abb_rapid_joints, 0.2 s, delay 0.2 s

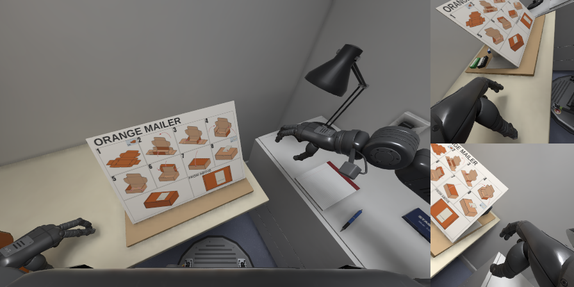R joints -2 72 3 133 76 -47 1, 379 -240 1054, 26 22 -94, 72 60 34, 64, tips 15 7 124, 23 86 125, 6 87 126, -10 41 66, -21 39 60. L joints -43 13 68 136 85 -94 -44, 113 396 934, -2 -11 -99, -92 39 -3, 93, tips 15 8 124, 23 -100 126, 7 -101 125, -10 -41 66, -21 -39 59. Torso joints 357. Base. Camera 67 -1 1445, 64 0 -77, 0 -100 0
T_ROB_R: MoveAbsJ [-1.5,71.6,3.4,133.1,76.4,-46.6,1.3], vmax, fine, tool0;
T_ROB_R: g_MoveTo 64.3;
T_ROB_R: Set_thumb [15.0,7.2,124.3];
T_ROB_R: Set_index [23.3,85.9,125.2];
T_ROB_R: Set_middle [6.3,87.0,125.7];
T_ROB_R: Set_ring [-9.8,40.6,66.1];
T_ROB_R: Set_little [-20.9,39.0,59.6];
T_ROB_L: MoveAbsJ [-43.3,12.8,68.0,135.8,84.8,-94.2,-43.6], vmax, fine, tool0;
T_ROB_L: g_MoveTo 93.2;
T_ROB_L: Set_thumb [15.0,7.7,124.4];
T_ROB_L: Set_index [23.4,-99.9,126.2];
T_ROB_L: Set_middle [6.6,-101.1,125.4];
T_ROB_L: Set_ring [-9.9,-40.6,66.0];
T_ROB_L: Set_little [-21.1,-39.3,59.4];
Set_torso [357.3];
Set_base [0.0,0.0,0.0];

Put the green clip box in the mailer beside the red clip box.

T_ROB_R: MoveAbsJ [-1.7,71.7,3.6,133.2,76.4,-46.6,1.4], vmax, fine, tool0;
T_ROB_R: g_MoveTo 64.5;
T_ROB_R: Set_thumb [15.0,6.9,124.3];
T_ROB_R: Set_index [23.3,86.0,125.2];
T_ROB_R: Set_middle [6.3,87.1,125.7];
T_ROB_R: Set_ring [-9.8,40.6,65.3];
T_ROB_R: Set_little [-20.7,39.0,59.6];
T_ROB_L: MoveAbsJ [-30.0,28.3,47.1,132.1,77.5,-93.9,-37.0], vmax, fine, tool0;
T_ROB_L: g_MoveTo 92.9;
T_ROB_L: Set_thumb [15.1,7.6,124.6];
T_ROB_L: Set_index [23.5,-100.9,126.0];
T_ROB_L: Set_middle [6.6,-101.3,125.4];
T_ROB_L: Set_ring [-10.0,-40.9,65.8];
T_ROB_L: Set_little [-20.7,-39.4,59.5];
Set_base [0.0,0.1,0.0];
